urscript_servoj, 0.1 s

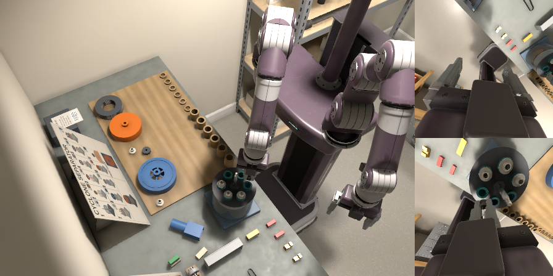R joints -46 32 26 88 0 34 1, 352 112 213, 0 -1 -100, 72 -70 0, 14. L joints 52 -2 27 120 0 36 -20, 234 412 320, 0 1 -100, 53 -85 0, 94. Torso joints 851. Base. Camera 806 540 1313, -31 -47 -82, -85 53 1
servoj([-0.8014, 0.5644, 0.4492, 1.5373, -0.0062, 0.5931, 0.0096]) # right
rq_move(218) # right
servoj([0.9063, -0.0390, 0.4644, 2.0858, -0.0024, 0.6215, -0.3463]) # left
rq_move(0) # left
set_torso([0.851])
set_base([0.000, 0.000, 0.0000])

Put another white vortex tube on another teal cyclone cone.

servoj([-0.8040, 0.6162, 0.4393, 1.4843, 0.0014, 0.5914, -0.0018]) # right
rq_move(255) # right
servoj([0.9063, -0.0393, 0.4641, 2.0862, -0.0017, 0.6225, -0.3468]) # left
